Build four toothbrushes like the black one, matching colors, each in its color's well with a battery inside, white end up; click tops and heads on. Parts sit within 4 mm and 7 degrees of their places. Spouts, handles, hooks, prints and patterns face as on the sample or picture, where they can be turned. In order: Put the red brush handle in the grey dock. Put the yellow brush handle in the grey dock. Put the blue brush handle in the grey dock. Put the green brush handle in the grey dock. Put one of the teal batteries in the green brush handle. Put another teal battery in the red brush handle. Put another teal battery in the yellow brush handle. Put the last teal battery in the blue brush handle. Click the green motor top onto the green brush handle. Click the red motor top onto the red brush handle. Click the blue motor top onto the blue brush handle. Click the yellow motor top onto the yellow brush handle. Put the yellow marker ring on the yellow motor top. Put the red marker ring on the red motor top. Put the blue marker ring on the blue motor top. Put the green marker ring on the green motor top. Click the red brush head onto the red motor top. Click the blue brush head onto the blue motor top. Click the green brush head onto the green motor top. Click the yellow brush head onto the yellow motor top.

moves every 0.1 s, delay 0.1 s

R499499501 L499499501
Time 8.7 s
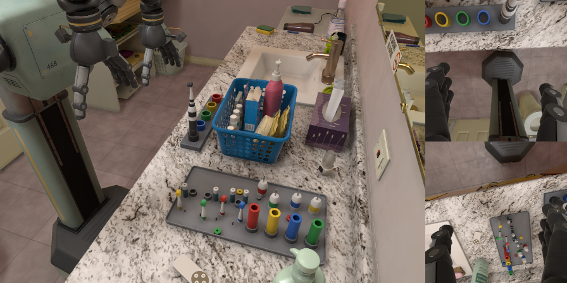C540 R443583393501600499543500590126t500425645i523574647m500574647r477574647e368505373 L461604463500600500457500410126t500576645i523426647m500426647r477426647e462516537

R499496501 L499496501
R499489501e502491501 L499489500e500491499
R498482500e502483500 L499482500e501483499
R498478500e502479500 L498478501e501479499
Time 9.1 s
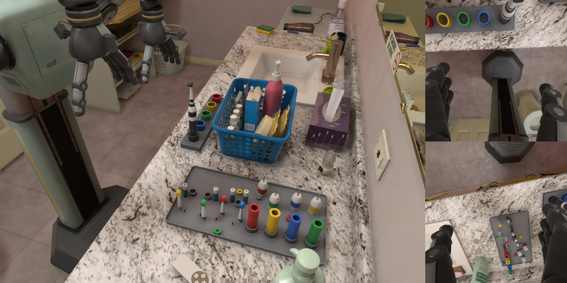C540 R443580393500600500543500590126t500425645i523574647m500574647r477574647e368504373 L461601463500600500457500410126t500576645i523426647m500426647r477426647e462514538

R499480501e502480499 L498480501e501480499
R499487501e503485499 L499487501e502486498
hold
hold
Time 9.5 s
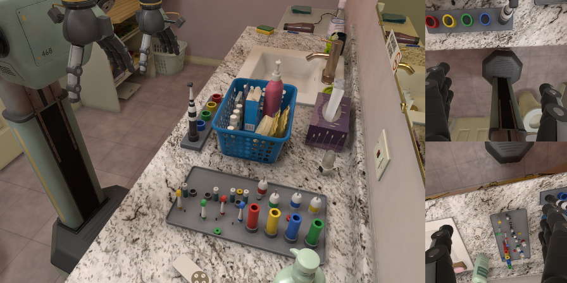C540 R443573393501600499543500590126t500425645i523574647m500574647r477574647e368495373 L460594463500600500457500410126t500576645i523426647m500426647r477426647e462506537

hold
R499498501 L499498500
hold
B501500502
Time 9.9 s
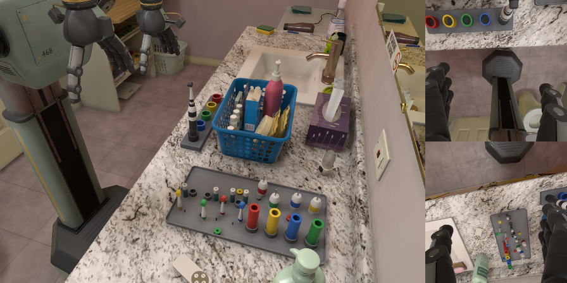C540 R443573393500600500543500590126t500425645i523574647m500574647r477574647e368495373 L461594463500600500457500410126t500576645i523426647m500426647r477426647e462506537

B503499511
B508498526
B512497541
B516497552
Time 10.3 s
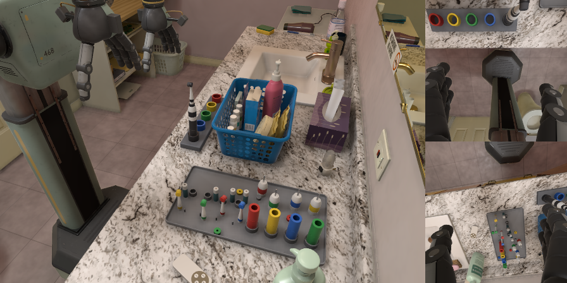C540 R451573397501600500536500593126t500425645i523574647m500574647r477574647e378495372 L463594468501600500464500407126t500576645i523426647m500426647r477426647e460506542

B519496562
B522496569
B523496573
B522496572
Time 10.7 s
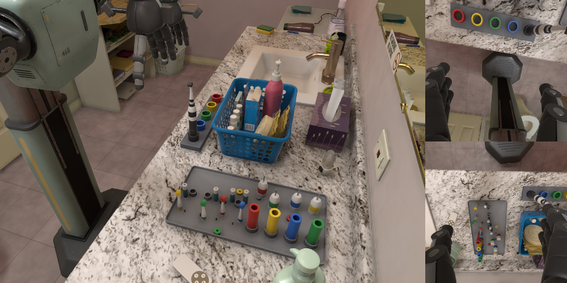C540 R471573410501600500520500598126t500425645i523574647m500574647r477574647e399495372 L471594482500600500480500402126t500576645i523426647m500426647r477426647e456506553

B520496569
B518497562
B516497552
B512497540
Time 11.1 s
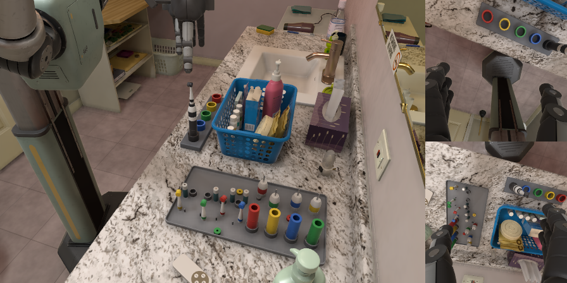C540 R490573429501600500500500600126t500425645i523574647m500574647r477574647e428495377 L476594499500600500500500400126t500576645i523426647m500426647r477426647e446506566

B508498525
B503499511
hold
hold
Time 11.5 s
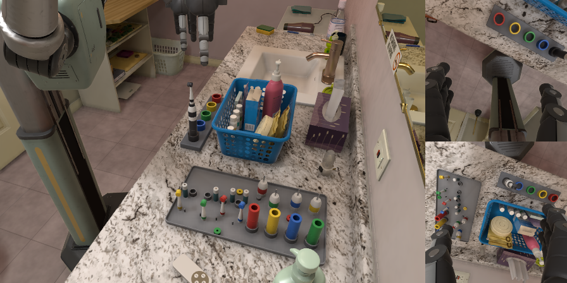C540 R496573436500600500493500600126t500425645i523574647m500574647r477574647e439495381 L477594505500600500507500400126t500576645i523426647m500426647r477426647e442506571

hold
hold
hold
Ri500502499r500502499
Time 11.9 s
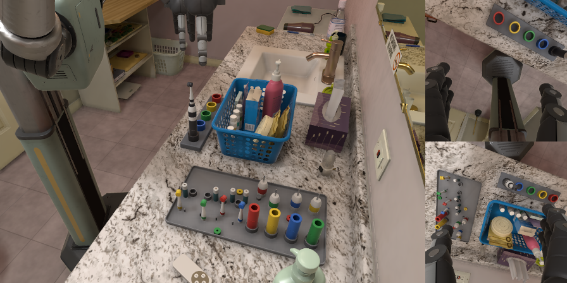C540 R495573435501600500493500600126t500425645i523574647m500574647r477574647e439495381 L476594505500600500506500400126t500576645i523426647m500426647r477426647e442506571

Ri500510496r500510496 L498499500
Ri500517491r500517491
Ri500515492r500515492
Ri500520486r500520486
